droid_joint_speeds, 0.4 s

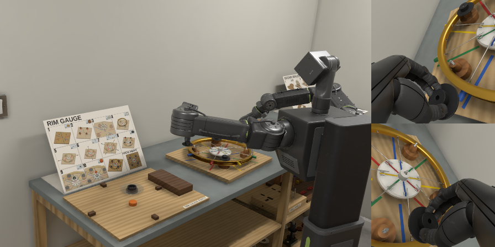R joints 104 31 -109 100 85 -41 23, 543 -17 128, 1 0 -100, 64 77 0, 19, tips 12 24 104, 20 55 105, 5 54 105, -8 36 47, -18 35 43. L joints 109 70 -115 107 83 -46 18, 536 299 124, 0 0 -100, -92 38 0, 18, tips 13 -24 104, 20 -55 105, 6 -54 105, -8 -36 47, -18 -35 42. Torso joints 712. Base. Camera -1036 1107 787, 85 -43 -31, -43 -90 7

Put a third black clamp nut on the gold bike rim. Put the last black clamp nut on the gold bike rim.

[-0.08, 0.04, -0.06, 0.11, 0.03, 0.12, -0.25, 0.96, 0.002, 0.010, -0.003, -0.001, -0.005, -0.002, -0.002, -0.005, -0.004, 0.000, 0.000, 0.000, 0.000, 0.000, 0.000, -0.22, -0.55, -0.01, -0.36, -0.22, 0.15, 0.44, 0.96, 0.000, 0.000, 0.000, 0.000, 0.000, 0.000, 0.000, 0.000, 0.000, 0.000, 0.000, 0.000, 0.000, 0.000, 0.000, 0.001, 0.000, 0.000, 0.000]
